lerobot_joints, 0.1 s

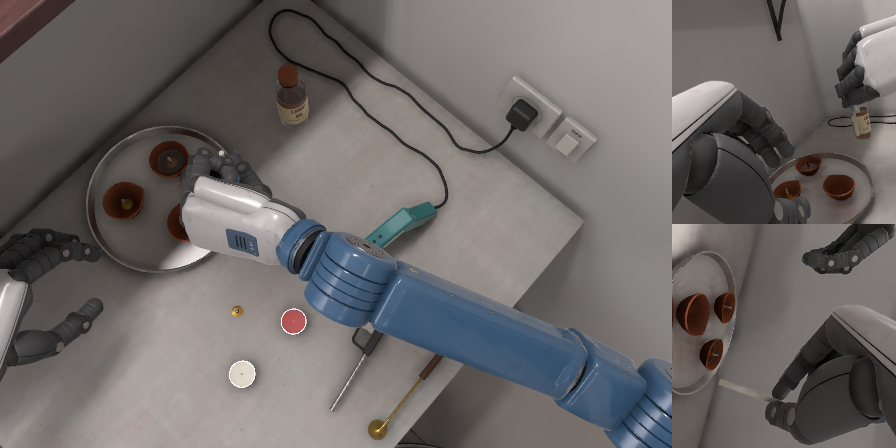R joints 34 9 -53 99 7 -45 -41, 786 183 177, 88 2 -47, 3 100 8, 0, tips 22 54 177, 23 79 178, 9 62 99, -14 59 88, -31 57 79. L joints 2 80 -28 114 65 -1 26, 665 385 167, 37 -48 -79, -86 15 -49, 50, tips 22 -30 177, 30 -102 178, 5 -102 178, -18 -103 173, -39 -106 155. Torso joints 401. Camera 463 91 953, 26 -5 -96, -20 -98 0
{"right_j1.pos": 34.2, "right_j2.pos": 8.9, "right_j3.pos": -53.4, "right_j4.pos": 99.5, "right_j5.pos": 7.2, "right_j6.pos": -44.6, "right_j7.pos": -41.5, "right_grip.pos": 0, "right_thumb_x.pos": 21.7, "right_thumb_y.pos": 53.7, "right_thumb_z.pos": 176.5, "right_index_x.pos": 23.0, "right_index_y.pos": 78.5, "right_index_z.pos": 178.0, "right_middle_x.pos": 8.6, "right_middle_y.pos": 61.8, "right_middle_z.pos": 99.1, "right_ring_x.pos": -14.0, "right_ring_y.pos": 58.6, "right_ring_z.pos": 87.5, "right_little_x.pos": -30.6, "right_little_y.pos": 56.6, "right_little_z.pos": 79.5, "left_j1.pos": 2.0, "left_j2.pos": 79.7, "left_j3.pos": -28.3, "left_j4.pos": 113.9, "left_j5.pos": 65.2, "left_j6.pos": -0.8, "left_j7.pos": 26.1, "left_grip.pos": 37, "left_thumb_x.pos": 21.6, "left_thumb_y.pos": -30.3, "left_thumb_z.pos": 176.6, "left_index_x.pos": 29.7, "left_index_y.pos": -102.4, "left_index_z.pos": 177.9, "left_middle_x.pos": 5.5, "left_middle_y.pos": -101.8, "left_middle_z.pos": 177.6, "left_ring_x.pos": -17.7, "left_ring_y.pos": -103.3, "left_ring_z.pos": 173.0, "left_little_x.pos": -38.8, "left_little_y.pos": -105.6, "left_little_z.pos": 155.2, "t1.pos": 400.7}

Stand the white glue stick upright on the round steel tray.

{"right_j1.pos": 34.5, "right_j2.pos": 8.3, "right_j3.pos": -54.3, "right_j4.pos": 98.1, "right_j5.pos": 6.8, "right_j6.pos": -43.5, "right_j7.pos": -42.2, "right_grip.pos": 0, "right_thumb_x.pos": 22.8, "right_thumb_y.pos": 56.7, "right_thumb_z.pos": 175.4, "right_index_x.pos": 23.1, "right_index_y.pos": 75.8, "right_index_z.pos": 177.4, "right_middle_x.pos": 8.5, "right_middle_y.pos": 61.8, "right_middle_z.pos": 99.2, "right_ring_x.pos": -14.2, "right_ring_y.pos": 58.6, "right_ring_z.pos": 86.9, "right_little_x.pos": -29.4, "right_little_y.pos": 56.7, "right_little_z.pos": 78.8, "left_j1.pos": 11.4, "left_j2.pos": 82.6, "left_j3.pos": -40.4, "left_j4.pos": 112.5, "left_j5.pos": 63.4, "left_j6.pos": 4.0, "left_j7.pos": 28.7, "left_grip.pos": 37, "left_thumb_x.pos": 21.8, "left_thumb_y.pos": -30.6, "left_thumb_z.pos": 176.6, "left_index_x.pos": 29.6, "left_index_y.pos": -103.0, "left_index_z.pos": 178.1, "left_middle_x.pos": 5.5, "left_middle_y.pos": -101.9, "left_middle_z.pos": 178.0, "left_ring_x.pos": -17.7, "left_ring_y.pos": -103.3, "left_ring_z.pos": 172.9, "left_little_x.pos": -39.0, "left_little_y.pos": -106.0, "left_little_z.pos": 155.2, "t1.pos": 400.7}
